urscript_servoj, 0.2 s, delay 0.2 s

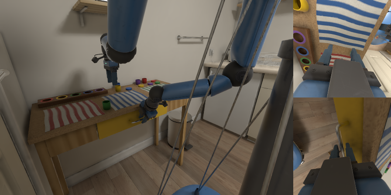R joints -42 -3 81 -27 -55 -37, 447 -1 687, 56 0 -83, 83 0 56, 24. L joints -13 37 66 0 -103 -77, 630 85 882, 0 0 -100, -100 0 0, 60. Torso joints 672. Base. Camera -130 374 1078, 77 -54 -36, -58 -82 -2
servoj([-0.7274, -0.0481, 1.4170, -0.4777, -0.9557, -0.6485]) # right
rq_move(190) # right
servoj([-0.2333, 0.6448, 1.1591, 0.0008, -1.8039, -1.3381]) # left
rq_move(92) # left
set_torso([0.672])
set_base([0.000, 0.000, 0.0000])

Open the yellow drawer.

servoj([-0.7232, -0.0499, 1.4194, -0.4709, -0.9502, -0.6520]) # right
rq_move(222) # right
set_base([0.000, 0.000, 0.0001])
